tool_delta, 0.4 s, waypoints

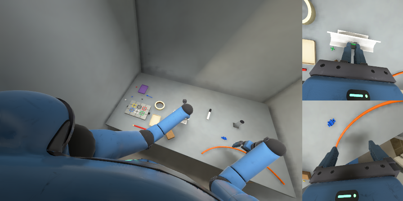R 592 754 132, 9 99 8, 70 0 -72, 94. L 247 790 409, 10 95 29, 94 1 -34, 14. Head 20 54. Camera 1671, 0 81 58, 100 0 0

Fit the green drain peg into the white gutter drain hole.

R500500500 L501500503500464500495
